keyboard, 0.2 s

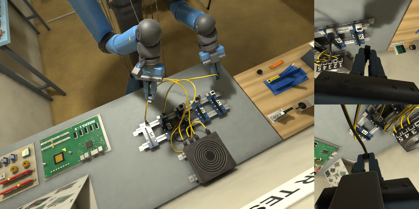R -60 536 277, -6 87 -50, 98 -4 -19, 15. L 232 623 417, 34 79 -51, 94 -27 21, 15. Base. Camera 777, -6 91 40, 100 7 0

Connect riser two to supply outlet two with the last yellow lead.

R> d47 f11 s19 i2 q6 j1 x15 L> f29 s15 k8 q5 j5 x15
